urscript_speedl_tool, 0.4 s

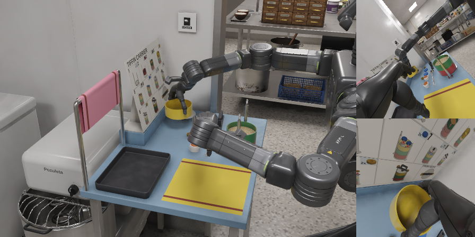R -1 712 1519, 0 100 0, -45 0 89, 96, tips 15 -19 119, 22 112 120, 4 109 125, -13 106 122, -28 104 102. L 104 614 1081, 6 86 50, -10 50 -86, 96, tips 15 12 123, 21 -106 124, 4 -106 125, -13 -107 122, -28 -104 102. Base. Camera 1642, 0 45 89, 100 0 0

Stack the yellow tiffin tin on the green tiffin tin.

speedl(in_tool([-0.042, -0.136, -0.054, 0.00, -0.01, -0.55]), a=5) # right
rq_move(0) # right
set_thumb([0.000, 0.000, 0.000]) # right
set_index([0.000, 0.000, 0.000]) # right
set_middle([0.000, 0.000, 0.000]) # right
set_ring([0.000, 0.000, 0.000]) # right
set_little([0.000, 0.000, 0.000]) # right
speedl(in_tool([0.001, 0.000, 0.000, 0.00, 0.00, 0.00]), a=5) # left
rq_move(0) # left
set_thumb([0.000, 0.000, 0.000]) # left
set_index([0.000, 0.000, 0.000]) # left
set_middle([0.000, 0.000, 0.000]) # left
set_ring([0.000, 0.000, 0.000]) # left
set_little([0.000, 0.000, 0.000]) # left
set_base([0.000, 0.000, 0.000])
